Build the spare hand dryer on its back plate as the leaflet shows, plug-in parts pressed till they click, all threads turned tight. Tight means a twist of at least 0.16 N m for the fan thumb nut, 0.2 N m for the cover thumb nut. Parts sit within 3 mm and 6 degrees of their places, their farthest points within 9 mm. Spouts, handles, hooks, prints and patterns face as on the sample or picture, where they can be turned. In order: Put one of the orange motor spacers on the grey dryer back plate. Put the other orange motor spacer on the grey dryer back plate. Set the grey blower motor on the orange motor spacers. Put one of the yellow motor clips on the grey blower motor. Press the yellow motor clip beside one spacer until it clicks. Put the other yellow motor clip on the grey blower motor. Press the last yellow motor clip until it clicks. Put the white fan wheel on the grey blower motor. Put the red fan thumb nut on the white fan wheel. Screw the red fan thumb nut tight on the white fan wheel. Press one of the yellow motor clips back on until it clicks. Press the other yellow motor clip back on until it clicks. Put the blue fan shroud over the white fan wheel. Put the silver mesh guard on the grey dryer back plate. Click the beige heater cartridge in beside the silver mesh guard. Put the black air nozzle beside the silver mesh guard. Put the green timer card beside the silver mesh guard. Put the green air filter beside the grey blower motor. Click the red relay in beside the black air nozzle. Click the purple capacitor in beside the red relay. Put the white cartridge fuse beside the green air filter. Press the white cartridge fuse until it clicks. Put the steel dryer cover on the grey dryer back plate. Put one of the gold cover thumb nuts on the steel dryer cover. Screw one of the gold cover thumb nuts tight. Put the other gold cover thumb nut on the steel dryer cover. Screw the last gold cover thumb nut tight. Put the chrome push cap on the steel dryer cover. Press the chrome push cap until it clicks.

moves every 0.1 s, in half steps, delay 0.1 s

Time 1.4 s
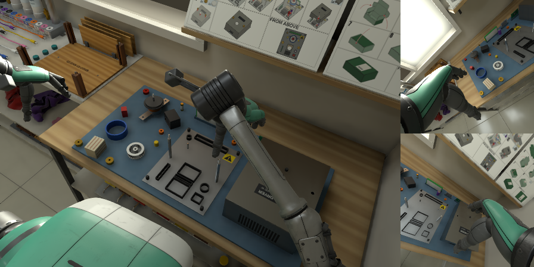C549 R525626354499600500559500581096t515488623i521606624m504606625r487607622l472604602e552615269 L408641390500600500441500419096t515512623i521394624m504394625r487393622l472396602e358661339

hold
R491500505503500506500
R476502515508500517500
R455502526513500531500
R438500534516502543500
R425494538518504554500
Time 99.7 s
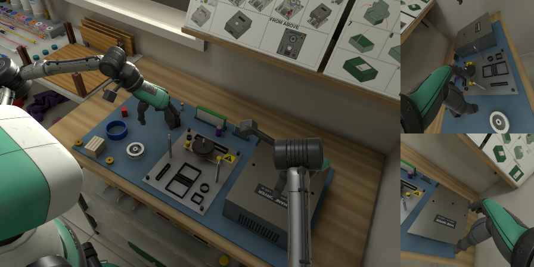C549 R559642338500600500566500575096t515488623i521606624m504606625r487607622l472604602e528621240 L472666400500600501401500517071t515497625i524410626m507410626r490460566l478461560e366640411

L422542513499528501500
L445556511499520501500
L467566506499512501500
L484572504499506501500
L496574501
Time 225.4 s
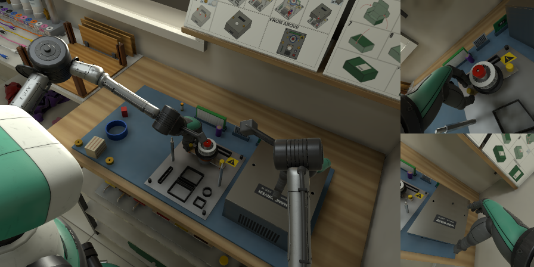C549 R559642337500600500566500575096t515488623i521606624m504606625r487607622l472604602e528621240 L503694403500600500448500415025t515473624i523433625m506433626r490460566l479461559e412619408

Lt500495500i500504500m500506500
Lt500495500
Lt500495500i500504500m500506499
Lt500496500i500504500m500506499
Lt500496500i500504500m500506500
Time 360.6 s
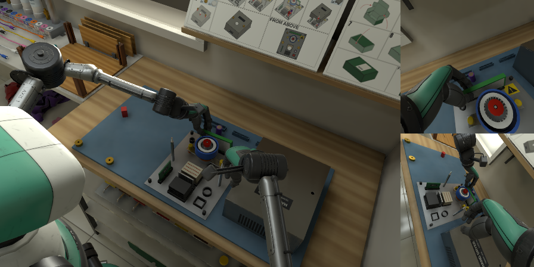C549 R530665351500600500484500599011t515534625i524560626m506560625r490540566l479539559e533631245 L514689414531594485450502413007t515467624i523445626m506445625r490457556l478458551e404626412

L499508501
hold
hold
L499504501
L499500501
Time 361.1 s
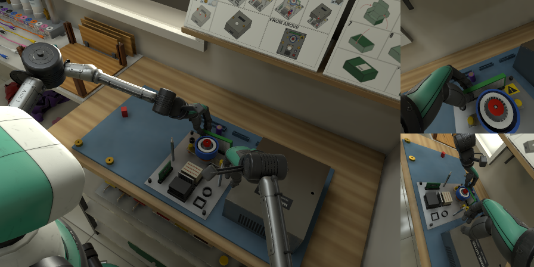C549 R530664351500600500484500599011t515534625i524560626m506560625r490540566l479539559e533631245 L514689414531594485450502413006t515467624i523445626m507445625r490457556l478458551e404626412

L500498500
L500494500
hold
hold
hold
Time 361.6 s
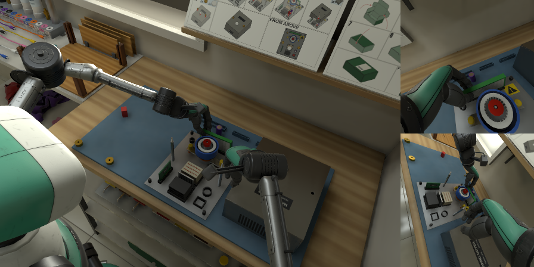C549 R530665351500600500484500599011t515534625i524560626m506560625r490540566l479539559e533631245 L514689414530594485450502413007t515467624i523445626m507445625r490457556l478458551e404626412

hold
hold
Lt501483494i498510496m499507496
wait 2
L499500501
L497500503
L494500503
hold
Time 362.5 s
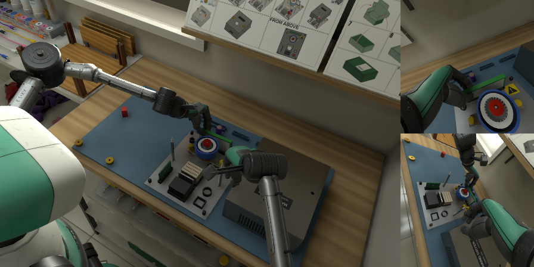C549 R530665351500600500484500599011t515534625i524560626m506560625r490540566l479539559e533631245 L514689414530594485450502413006t514467624i523445626m506444625r490457556l478458551e404626412

L497500503
L499502501
L500504500
L500504500
hold
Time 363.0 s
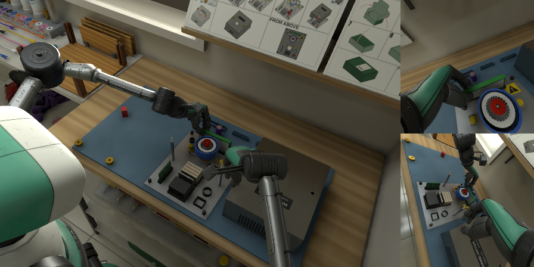C549 R530665351500600500484500599011t515534625i524560626m506560625r490540566l479539559e533631245 L513689415530594485450502413006t514467624i523445626m506444625r490457556l478458551e403626412

hold
hold
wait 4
L501502499503500503500
L503504497504500504500
L504504499504500507500
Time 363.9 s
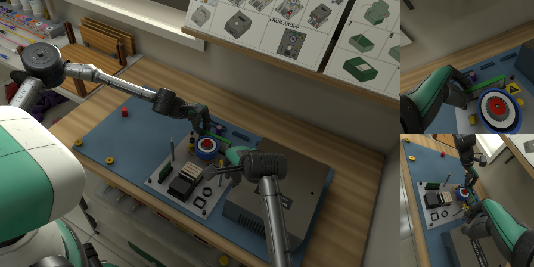C549 R530664351500600500484500599011t515534625i524560626m506560625r490540566l479539559e533631245 L514690414529595486450502413006t514467624i523445626m506445625r490457556l478458551e405626412

L504504499504500507500
hold
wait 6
Lt501491498i499505499m500503499
Lt499500500i500501500m500501500
Lt500501500i500499500m500499500
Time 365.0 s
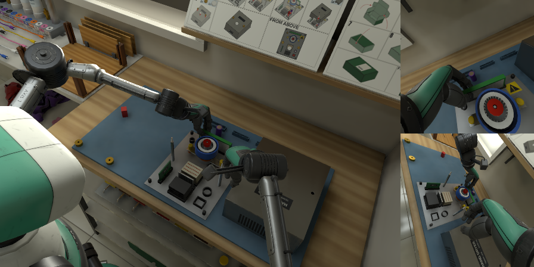C549 R530664351500600500484500599011t515534625i524560626m506560625r490540566l479539559e533631245 L514690414526596488450502413007t514467624i523445626m506444625r490457556l478458551e406625411

Lt500501500i500498500m500498500
Lt500501500i500497500m500497500
Lt500502500i500497500m500497500
Lt501504500i500493500m500495500r500501504l501502502
Lt501503500i500494499m500495500l501502503
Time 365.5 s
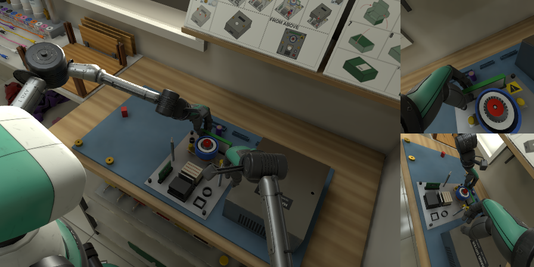C549 R530665351500600500484500599011t515534625i524560626m506560625r490540566l479539559e533631245 L514690414526596488450502413013t514470624i523442626m506441625r490457556l478458551e407626411

Lt501500500r500502507l501502506
hold
Lt500498500r500499503l500501503
Lr500500502l500500502
Lr500500502l500500502
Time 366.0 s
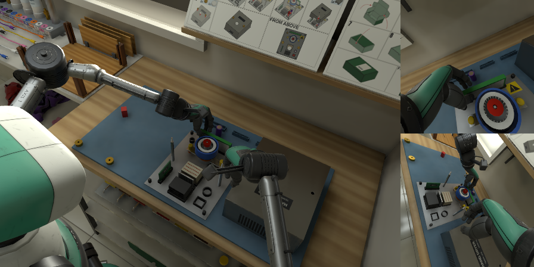C549 R530665351500600500484500599011t515534625i524560626m506560625r490540566l479539559e533631245 L514690414526596488450502413019t515471624i523436625m506436625r490459563l479461557e407626411

Lr500501503
Lr500501501
R504500496 L500494500r500501501
R513500490 L500482500
R532498478 L489472505501504501500
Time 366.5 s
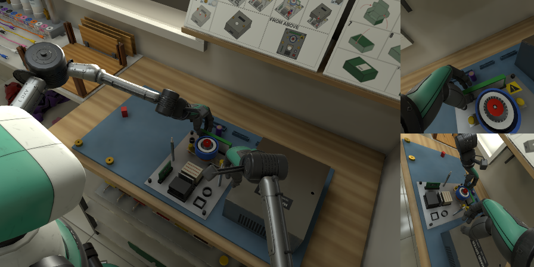C549 R531665350500600500484500599011t515534625i524560626m506560625r490540566l479539559e533631245 L514689414526596488450502413019t515470624i523436625m506436625r490460566l479461559e406625411

R552498465 L467466515503512503500
R569500454 L443468524503520506500t500506500i500494500m500494500e433490505
R581500448 L423476535504526507500t500507500i500493500m500493500
R586498443e495506474 L411486540505528509500
R588498441e494500476 L407490541505530509500
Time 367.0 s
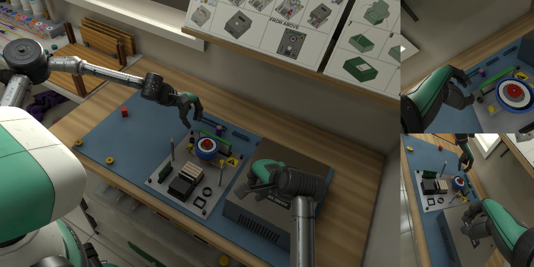C549 R549665338500600500484500599011t515534625i524560626m506560625r490540566l479539559e532634237 L499682422519597487436503424031t515476624i523430625m506430625r490460566l479461559e388625413

R585498444 L407492541507532507500
R576502450 L407496541507532507500
R562500461 L407502541508532509500
R543500473 L407506541508532509500
R522500485 L408510540508530509500
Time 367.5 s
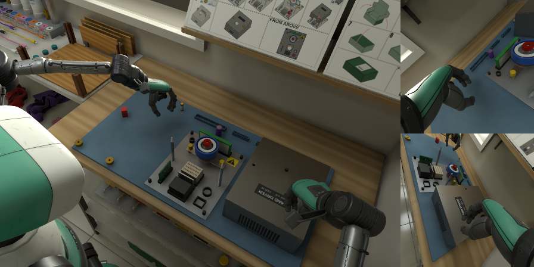C549 R567665326500600500484500599011t515534625i524560626m506560625r490540566l479539559e531635235 L474682432509599490417502445032t515477624i523429625m506429625r490460566l479461559e365633409

R507498493 L410514541508530506500
L410520541508530506500
L408524540508532506500
L414524537508530506500
L423522535510526505500
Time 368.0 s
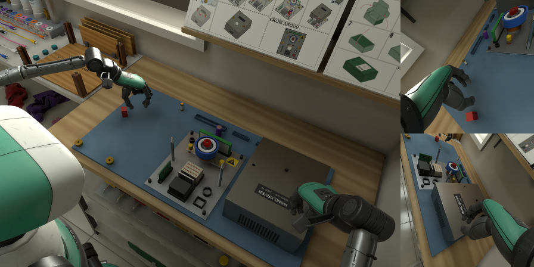C549 R568664326500600500484500599011t515534625i524560626m506560625r490540566l479539559e531635235 L450687443502600496405501469032t515477624i523429625m506429625r490460566l479461559e350642402

R500500500 L437516527507520504500
L457510519506514503500
L477506511503508503500e496510493
L493504504501504501500e500510497
L500500500
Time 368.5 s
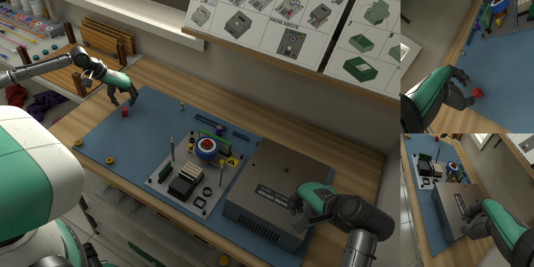C549 R568665326500600500484500599011t515534625i524560626m506560625r490540566l479539559e531635235 L440690448500600500402500480032t515477624i523429625m506429625r490460566l479461559e346646399

hold
hold
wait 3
L497504497
L496512493500502500500
L496520493
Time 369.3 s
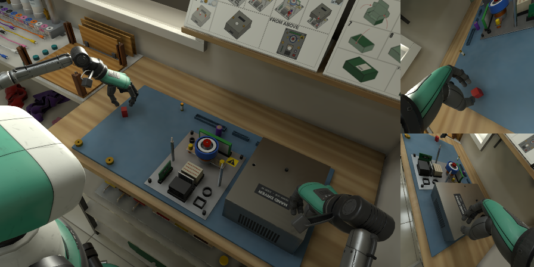C549 R568665326500600500484500599011t515534625i524560626m506560625r490540566l479539559e531635235 L440691447500600500402500480032t515477624i523429625m506429625r490460566l479461559e346646399

L497522494
L497522497499500499500
L499518499
L499510501
hold
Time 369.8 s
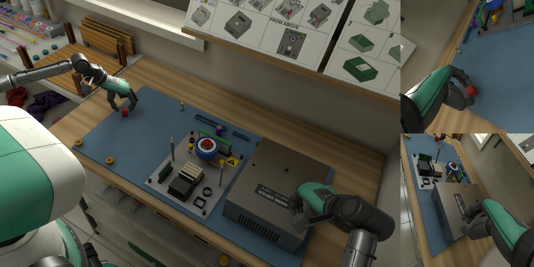C549 R568664326500600500484500599011t515534625i524560626m506560625r490540566l479539559e531635235 L439696446500600500402500481032t515477624i523429625m506429625r490460566l479461559e345647398

L500500500
Lt500496500i500502500m500502500
Lt500494500i500504500m500504500
Lm500504500
Lt500495500i500504500m500504500
Lt500496500i500504500m500504500
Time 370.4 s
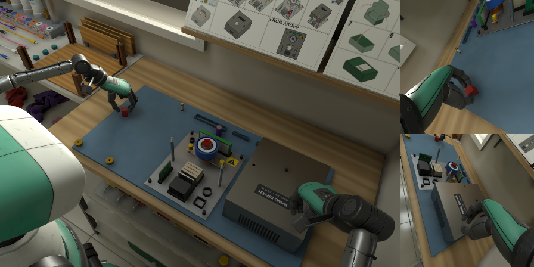C549 R568664326500600500484500599011t515534625i524560626m506560625r490540566l479539559e531635235 L439697446500600500402500481023t515472624i523433625m506433625r490460566l479461559e345647398

Lt500496500i500504500m500504500
Lt500496500i500504500m500504500
Lt501500500i500504500m500505500
Lt501494498i500502499m500502499r500500499
Lt501487496i499504499m500504498r500500497l500500498
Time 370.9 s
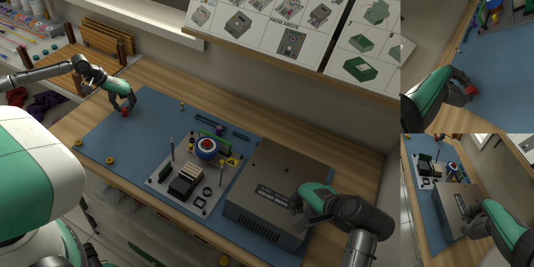C549 R568664326500600500484500599011t515534625i524560626m506560625r490540566l479539559e531635235 L439696446500600500402500481017t515470625i524437625m506438626r490460566l479461559e345647398

Lt501480494i499506498m500505497l501500497
Lt501483494i499507498m500507497r500500497
Li499509498m500509497r500500497l501499497
Li499509497r500500497
Lr500500497l500500498
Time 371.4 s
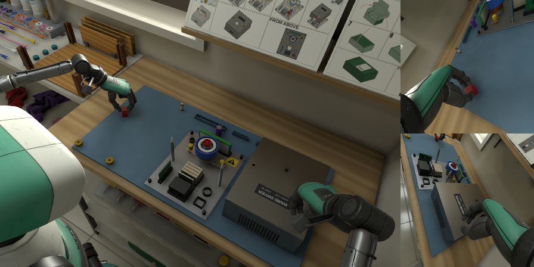C549 R568664326500600500484500599011t515534625i524560626m506560625r490540566l479539559e531635235 L439696446500600500402500481015t515467624i524437625m507437625r490460561l479460555e345647398

L500498500t502484495r500500497l500500498
L500486500
L502470496i499507498r500499498l500499498
L510448485500496500500
L522436468500492500500
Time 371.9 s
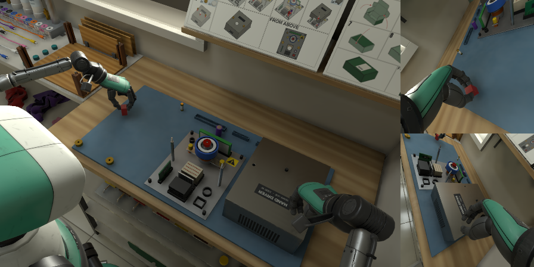C549 R568664326500600500484500599011t515534625i524560626m506560625r490540566l479539559e531635235 L440691445500600500402500480015t515467624i524437625m507438625r491460558l479459552e345647398

L541440444501486501500r499499499l500499499
L556452425500482503500
L563460415499480501500
L566462415500478500500m499508496r500499499
L565464414500478500500
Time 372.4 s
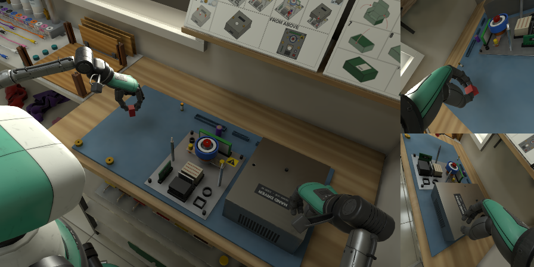C549 R568665326500600500484500599011t515534625i524560626m506560625r490540566l479539559e531635235 L454678427500600500407500464015t515467624i524437625m507438625r490459557l478458551e350642402

L565464414500478500500
L565468414499478499500e563450529
L566474413499478499500e571436526
L567478411500478500500e587432525
L567486411500476500500e603432518
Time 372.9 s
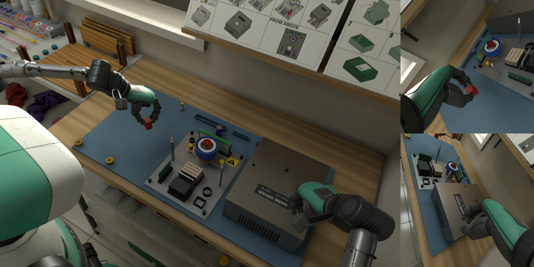C549 R568665326500600500484500599011t515534625i524560626m506560625r490540566l479539559e531636235 L471670404500600500415500447015t515467624i524437625m506438625r490458556l478458551e367628409

L569492410499476499500
L566496410499476499500
L566502410499478501500
L567508408500478500500e631446475
L569512410500476500500e633454462
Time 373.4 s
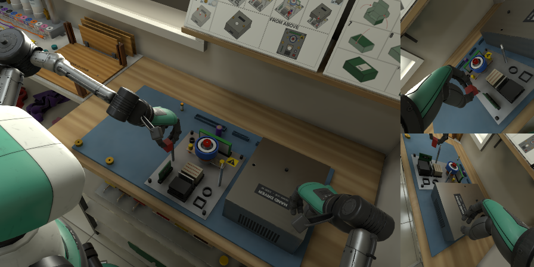C549 R568664326500600500484500599011t515534625i524560626m506560625r490540566l479539559e531635235 L489670381500600500428500431015t515467624i524437625m506438625r490458556l478458551e398613408

L567516411500476500500e631468453
L569516410499478499500e626480444
L565520411499480499500e618488435
L554532424501482499500
L541546442500486500500
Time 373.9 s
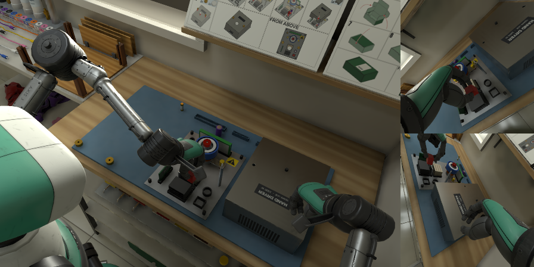C549 R568664326500600500484500599011t515534625i524560626m506560625r490540566l479539559e531635235 L506676358500600500443500418015t515467624i524437625m506438625r490458556l478458551e430608393

L525562468499492499500
L510568488499496499500
L501558499
L497540500e511510495
L499518499e504500496
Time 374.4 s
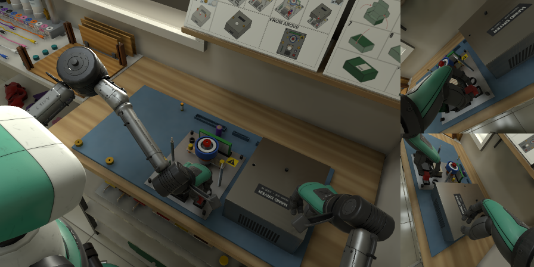C549 R568664326500600500484500599011t515534625i524560626m506560625r490540566l479539559e531635235 L510690354500600499447499416015t515467624i524437625m506438625r490458556l478458551e439614390

Le501500499
L500500500
hold
hold
hold
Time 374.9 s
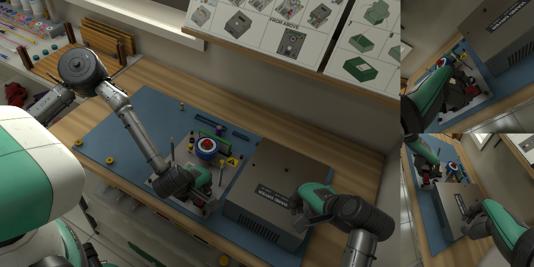C549 R568665326500600500484500599011t515534625i524560626m506560625r490540566l479539559e531635235 L510691354500600499446500416015t515467624i524437625m506438625r490458556l478458551e439614390

hold
L501500501504500499500
L504502504506500497500
L504504504
L501506504
L498506504
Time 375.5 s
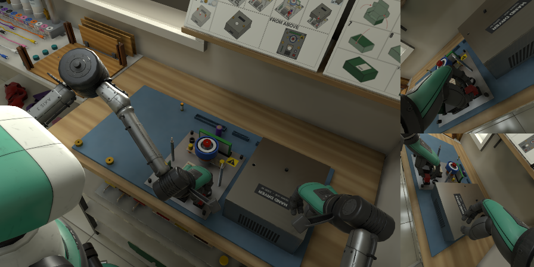C549 R568665326500600500484500599011t515534625i524560626m506560625r490540566l479539559e531635235 L510692355501600502446502416015t515467624i524437625m506438625r490458556l478458551e440614389

L497506503
L499504501
L500506500
hold
hold
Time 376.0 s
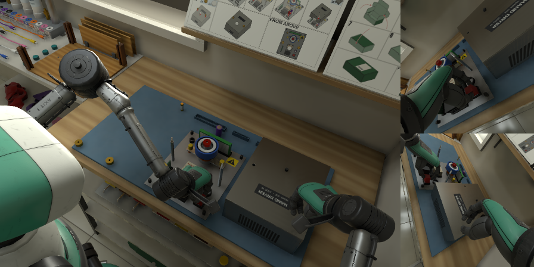C549 R568664325500600500484500599011t515534625i524560626m506560625r490540566l479539559e531635235 L510693355501600502446502416015t515467624i524437625m506438625r490458556l478458551e440615389

hold
L499504501t502480493i498510497m499510496r500499499
L499506501t502479493
L499508501
L499510501i499511497
hold
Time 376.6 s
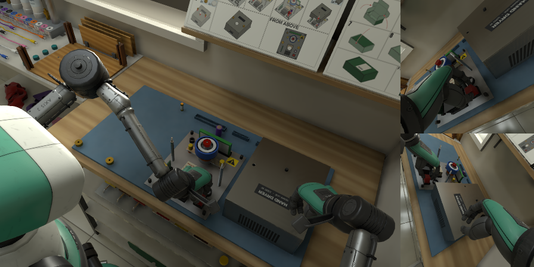C549 R568664325500600500484500599011t515534625i524560626m506560625r490540566l479539559e531635235 L510693355502600502446502416014t515467624i523437625m506438625r490457556l478458551e440615389

hold
hold
L500504500
L500500500
L499496499500500500500
L499494499
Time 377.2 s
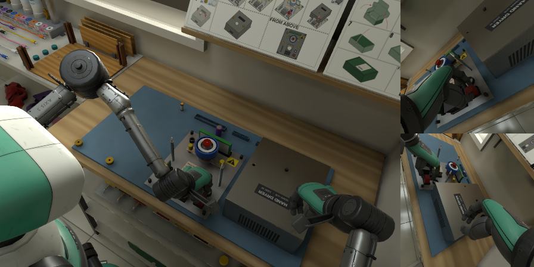C549 R568665326500600500484500599011t515534625i524560626m506560625r490540566l479539559e531635235 L510693355501600502446502416014t515467624i524438625m506438625r490457556l478458551e440615389

hold
hold
L499498501
hold
hold
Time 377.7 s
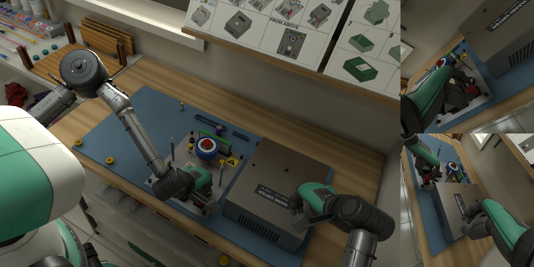C549 R568664326500600500484500599011t515534625i524560626m506560625r490540566l479539559e531635235 L510693355501600502446502416014t515467624i524438626m506438625r490457556l478458551e440615389

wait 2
L500496500
L500496500500502500500
L501498501
L500502500
L500504500
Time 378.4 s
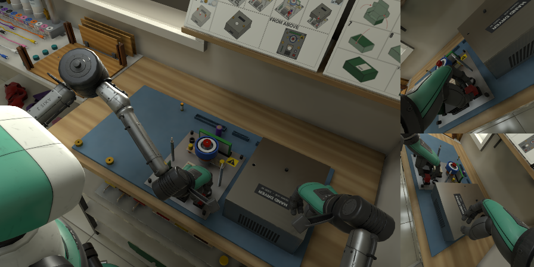C549 R568664326500600500484500599011t515534625i524560626m506560625r490540566l479539559e531635235 L510692355501600502446502416014t515467624i524438626m506438625r490457556l478458551e439615390

L499506499
L500506500
L499506501
L499506501
hold
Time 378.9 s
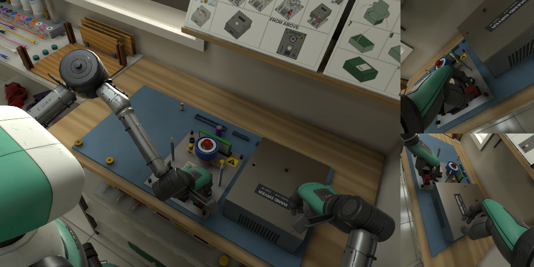C549 R568664325500600500484500599011t515534625i524560626m506560625r490540566l479539559e531635235 L510693355502600502446503416014t515467624i524438625m506438625r490457556l478458551e440615390

hold
L500506500
L500508500
L499510501
L499510501
hold
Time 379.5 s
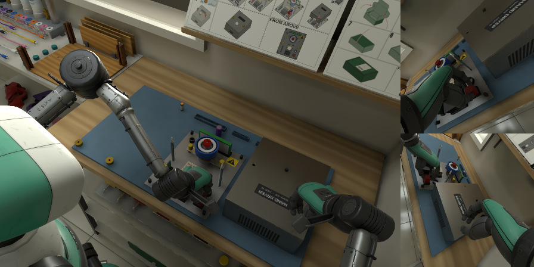C549 R568664325500600500484500599011t515534625i524560626m506560625r490540566l479539559e531635235 L510693355502600502446503416014t515467624i524438625m506438625r490457556l478458551e440615390

hold
L500506500t501479493i498511496
L500502500
L500498500
L499494499
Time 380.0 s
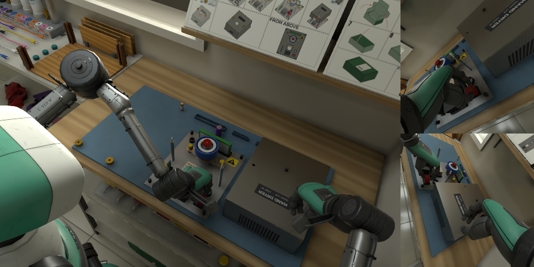C549 R568665326500600500484500599011t515534625i524560626m506560625r490540566l479539559e531635235 L510693355502600502446502416014t514467624i523438625m506438625r490457556l478458551e440615390

hold
hold
hold
hold
hold
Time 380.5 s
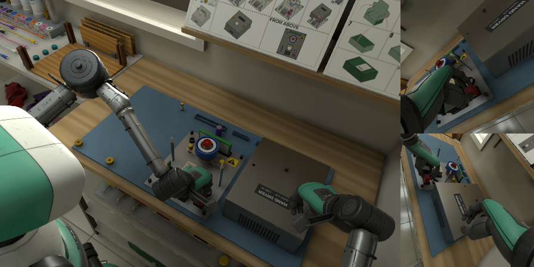C549 R568664326500600500484500599011t515534625i524560626m506560625r490540566l479539559e531635235 L510693355502600502446502416014t514468624i523438625m506438625r490457556l478458551e440615390

hold
hold
L500498500
L501498501500500503500
L501496501
L501498501498500504500
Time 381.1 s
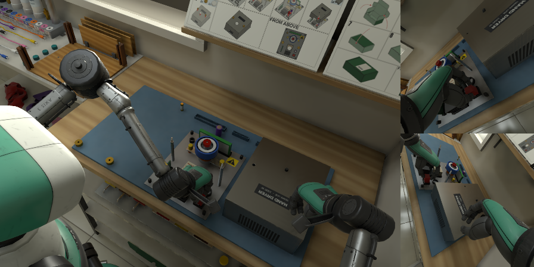C549 R568664326500600500484500599011t515534625i524560626m506560625r490540566l479539559e531635235 L510692355500600502446502416014t514468624i523438625m506438625r490457556l478458551e440615389

L501500501
L500504500
L500504500e502496496
L500506500
L499506501
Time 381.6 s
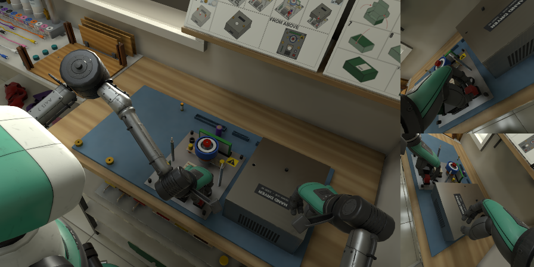C549 R568665325500600500484500599011t515534625i524560626m506560625r490540566l479539559e531636235 L511693355499600501446501416014t514468624i523438625m506438625r490457556l478458551e440615389

L499506501
L499508501
hold
hold
Lt504479493
L499510501
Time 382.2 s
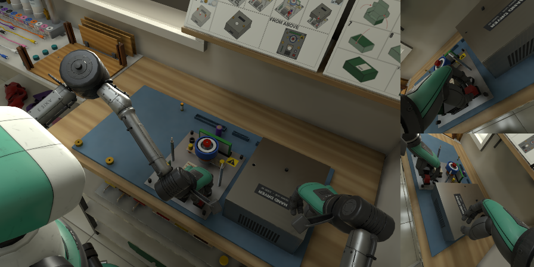C549 R568664325500600500484500599011t515534625i524560626m506560625r490540566l479539559e531636235 L510693355499600501446501416014t514468624i523438625m506438625r490457556l478458551e440615389

L499512501
L499512501
hold
hold
L499506501
L499502501
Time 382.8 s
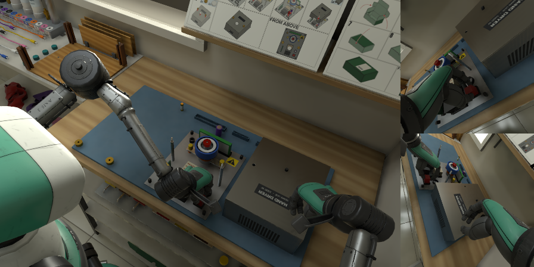C549 R568664325500600500484500599011t515534625i524560626m506560625r490540566l479539559e531636235 L510694355499600501446501416014t514468624i523438625m506438625r490457556l478458551e440615389

L500498500
L500494500
hold
hold
hold
hold
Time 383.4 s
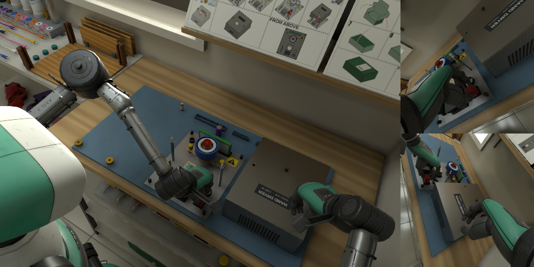C549 R568664326500600500484500599011t515534625i524560626m506560625r490540566l479539559e531636235 L510693355499600501446500416014t515468624i523438625m506438625r490457556l478458551e440615389

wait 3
L497498503500498500500
L497496506500496500500
L498498504
L499502501
L499506499
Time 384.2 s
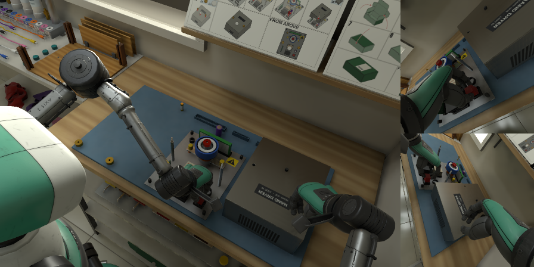C549 R568664326500600500484500599011t515534625i524560626m506560625r490540566l479539559e531636235 L510692355499600501447500415014t515468624i523438625m506438625r490457556l478458551e440615389

hold
L499508501
L499508501
hold
Lt502478492
